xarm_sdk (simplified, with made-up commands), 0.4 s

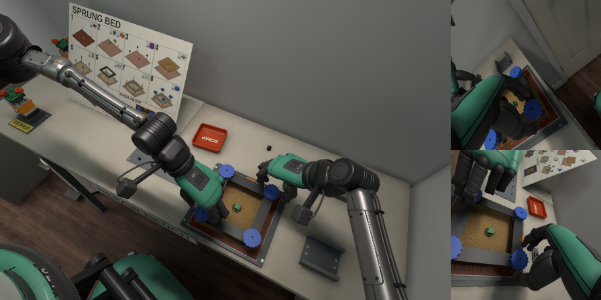R 536 -158 70, 0 0 -100, 12 99 0, 48, tips 15 15 124, 24 78 125, 7 78 125, -10 40 66, -22 39 59. L 384 -63 69, 0 0 -100, -16 99 0, 47, tips 15 -16 124, 24 -78 125, 6 -78 125, -10 -40 65, -22 -40 58. Base. Camera 257 -211 603, 45 34 -83, 65 -76 4
right.set_servo_cartesian([536.2, -158.4, 70.5, 179.7, 0.1, 172.8])
right.set_gripper_position(421)
right.move_thumb(14.9, 15.3, 124.3)
right.move_index(23.9, 77.5, 125.5)
right.move_middle(6.6, 78.2, 125.5)
right.move_ring(-10.3, 40.4, 65.9)
right.move_little(-21.7, 38.6, 59.3)
left.set_servo_cartesian([383.8, -62.6, 69.4, 180.0, -0.1, -170.9])
left.set_gripper_position(415)
left.move_thumb(15.5, -15.7, 124.4)
left.move_index(23.7, -77.6, 125.2)
left.move_middle(6.4, -77.7, 124.7)
left.move_ring(-9.8, -40.2, 64.7)
left.move_little(-22.0, -40.0, 57.8)
base.move(0.0, 0.0, 0.0)

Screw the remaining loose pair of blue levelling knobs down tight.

right.set_servo_cartesian([547.0, -201.6, 114.8, 179.8, 0.1, 158.6])
right.set_gripper_position(418)
right.move_thumb(14.7, 14.9, 124.3)
right.move_index(23.9, 77.3, 125.5)
right.move_middle(6.6, 78.1, 125.5)
right.move_ring(-10.4, 40.5, 65.0)
right.move_little(-21.4, 38.7, 59.3)
left.set_servo_cartesian([371.9, -20.2, 115.1, 180.1, -0.1, -156.8])
left.set_gripper_position(416)
left.move_thumb(15.3, -16.0, 124.4)
left.move_index(23.7, -77.5, 125.3)
left.move_ring(-9.8, -39.9, 65.5)
left.move_little(-20.9, -39.7, 59.3)
base.move(-0.1, 0.0, 0.0)
